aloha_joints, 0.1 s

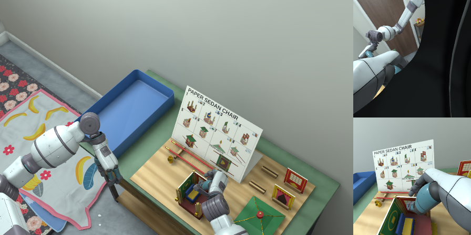R joints 74 31 -58 105 32 -57 88, 783 73 153, 10 67 -73, 99 -15 1, 19, tips 22 38 153, 30 77 155, 6 77 155. L joints 61 68 -28 103 116 -100 -62, 532 399 215, -21 -1 -98, 13 99 -4, 40, tips 22 -28 153, 30 -88 154, 6 -88 155. Torso joints 462. Base. Camera 97 -447 1761, 44 41 -80, 60 -80 -8
[1.068, 1.193, -0.486, 1.804, 2.032, -1.741, -1.074, 0.34, 0.022, -0.028, 0.153, 0.030, -0.088, 0.154, 0.006, -0.088, 0.155, 1.295, 0.541, -1.005, 1.840, 0.567, -0.993, 1.530, 0.16, 0.022, 0.038, 0.153, 0.030, 0.077, 0.155, 0.006, 0.077, 0.155, 0.462, 0.000, 0.000, 0.000]

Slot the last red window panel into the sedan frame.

[1.068, 1.193, -0.486, 1.805, 2.032, -1.740, -1.074, 0.34, 0.022, -0.027, 0.153, 0.030, -0.087, 0.154, 0.006, -0.087, 0.155, 1.320, 0.553, -0.985, 1.861, 0.605, -1.025, 1.521, 0.17, 0.022, 0.037, 0.153, 0.030, 0.078, 0.154, 0.006, 0.077, 0.154, 0.462, 0.000, 0.000, 0.000]
